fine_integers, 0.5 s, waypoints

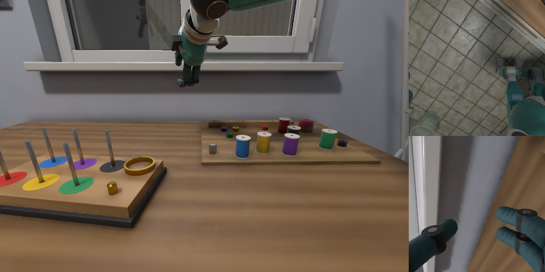R 647 -296 191, 85 -19 -49, -50 0 -86, 38, tips 0 -28 145, 12 27 147, -12 27 147. L 369 379 480, 0 0 -100, 0 -100 0, 126, tips 0 75 145, 12 -74 147, -12 -74 147. Base. Head -34 20. Camera 173 -52 191, 78 -53 -34, -56 -83 0
64723,-29568,19130,-15372,17151,-10906,3847,0,-2816,14522,1152,2738,14651,-1151,2745,14666,36928,37941,48002,-31414,-9,22,12610,0,7515,14544,1152,-7409,14653,-1152,-7409,14653,0,0,0,-5926,3469

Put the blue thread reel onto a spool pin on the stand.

54503,-29376,16198,-13453,23311,-6803,3826,0,-2804,14544,1151,2732,14672,-1151,2696,14678,36928,37941,48005,-31415,-10,17,12610,0,7515,14544,1151,-7409,14653,-1152,-7409,14653,-1,-9,-2,-5915,3466
